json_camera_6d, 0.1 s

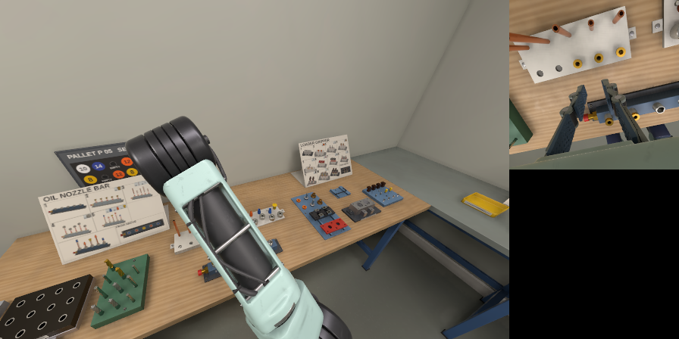R -209 289 731, 1 84 55, 93 -21 31, 33. Base. Camera 740, 0 -83 -55
{"arm": {"position": [-0.209, 0.289, 0.731], "rotation": [-0.376, -0.507, 0.776, 0.927, -0.212, 0.310], "gripper": 0.033}, "base": [0.000, 0.000, 0.000]}

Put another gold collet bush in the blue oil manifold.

{"arm": {"position": [-0.239, 0.291, 0.761], "rotation": [-0.375, -0.513, 0.772, 0.927, -0.208, 0.312], "gripper": 0.033}, "base": [0.000, 0.000, 0.000]}
